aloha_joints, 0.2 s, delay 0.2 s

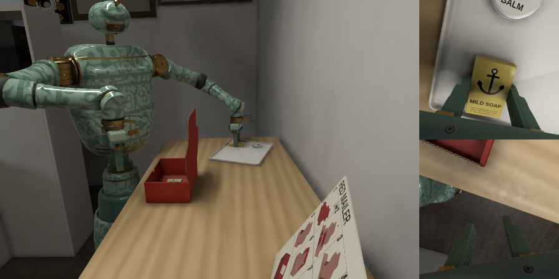R joints 86 56 -94 113 111 -99 18, 424 -265 161, -1 -2 -100, 94 -34 -1, 40. L joints 17 73 -36 89 94 -78 53, 361 518 16, 0 0 -100, 36 -93 0, 49. Torso joints 370. Base. Camera 1198 -730 490, -61 74 -29, 78 63 -3
[0.294, 1.271, -0.635, 1.549, 1.648, -1.361, 0.920, 0.45, 1.509, 0.983, -1.641, 1.971, 1.943, -1.732, 0.307, 0.36, 0.370, 0.000, 0.000, 0.000]

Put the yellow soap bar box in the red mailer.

[0.302, 1.424, -0.616, 1.791, 1.742, -1.431, 1.000, 0.36, 1.509, 0.983, -1.641, 1.970, 1.943, -1.732, 0.307, 0.36, 0.370, 0.000, 0.000, 0.000]
